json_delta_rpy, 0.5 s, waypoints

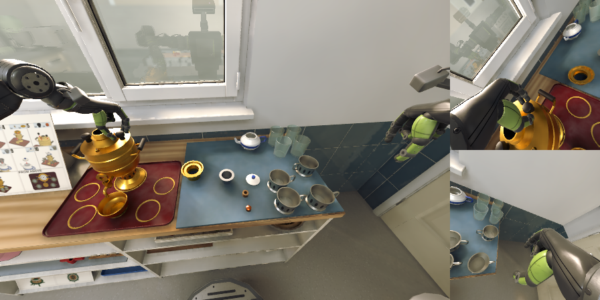R 341 -441 303, -1 -1 -100, 88 -48 0, 38, tips 15 10 124, 15 84 125, 6 43 74, -10 40 66, -22 39 60. L 552 300 245, -1 1 -100, -90 43 1, 27, tips 15 -26 124, 24 -67 125, 6 -68 126, -10 -42 57, -22 -41 52. Base. Head -6 42. Camera 104 -8 544, 74 -7 -67, -10 -100 0

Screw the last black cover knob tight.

{"right": {"position": {"x": 0.0, "y": -0.7, "z": -0.3}, "grip": 0.40, "thumb": {"thumb_x": 0.0, "thumb_y": 0.1, "thumb_z": 0.0}, "index": {"index_x": 0.3, "index_y": -0.3, "index_z": 0.0}, "middle": {"middle_x": 0.0, "middle_y": 0.0, "middle_z": 0.1}, "ring": {"ring_x": 0.0, "ring_y": 0.1, "ring_z": -0.5}, "little": {"little_x": 0.2, "little_y": 0.0, "little_z": 0.1}}, "left": {"position": {"x": 0.2, "y": -2.1, "z": 0.0}, "rotation": {"roll": -0.2, "pitch": -0.2, "yaw": 51.5}, "grip": 0.29, "thumb": {"thumb_x": 0.2, "thumb_y": 0.4, "thumb_z": 0.0}, "index": {"index_x": 0.0, "index_y": -0.2, "index_z": 0.0}, "middle": {"middle_x": 0.0, "middle_y": -0.3, "middle_z": 0.0}, "ring": {"ring_x": 0.1, "ring_y": 1.9, "ring_z": 8.7}, "little": {"little_x": 1.4, "little_y": 2.3, "little_z": 6.1}}, "base": {"forward": 0.0, "left": 0.1, "turn_left": 0.0}}
